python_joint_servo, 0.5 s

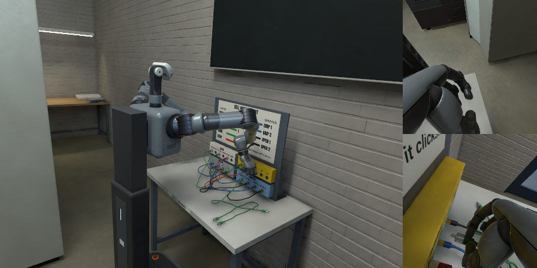R joints 88 69 -112 91 -100 74 -19, 537 -333 147, 28 9 -96, -37 -91 -20, 0, tips 16 34 108, 25 55 110, 6 45 63, -14 42 57. L joints 105 71 -126 98 -74 84 43, 451 330 223, 28 39 -88, 96 -4 29, 8, tips 17 -29 108, 25 -64 109, 6 -44 75, -13 -41 66. Torso joints 745. Base. Camera -748 -1085 807, 71 65 -27, 69 -72 6
right.servo_j([1.542, 1.197, -1.954, 1.592, -1.746, 1.296, -0.333])
right.gripper.move(0.000)
right.move_thumb(0.016, 0.034, 0.108)
right.move_index(0.025, 0.055, 0.110)
right.move_middle(0.006, 0.045, 0.063)
right.move_ring(-0.014, 0.042, 0.057)
left.servo_j([1.827, 1.242, -2.191, 1.719, -1.290, 1.462, 0.755])
left.gripper.move(0.008)
left.move_thumb(0.017, -0.029, 0.108)
left.move_index(0.025, -0.064, 0.109)
left.move_middle(0.006, -0.044, 0.075)
left.move_ring(-0.013, -0.041, 0.066)
torso.move(0.745)
base.move(0.000, 0.000, 0.000)

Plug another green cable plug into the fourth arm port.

right.servo_j([1.525, 1.169, -1.936, 1.525, -1.756, 1.262, -0.311])
right.move_thumb(0.022, 0.053, 0.098)
right.move_index(0.024, 0.036, 0.095)
right.move_ring(-0.013, 0.042, 0.058)
left.servo_j([1.825, 1.240, -2.191, 1.714, -1.289, 1.461, 0.752])
left.move_thumb(0.016, -0.029, 0.107)
left.move_index(0.025, -0.063, 0.109)
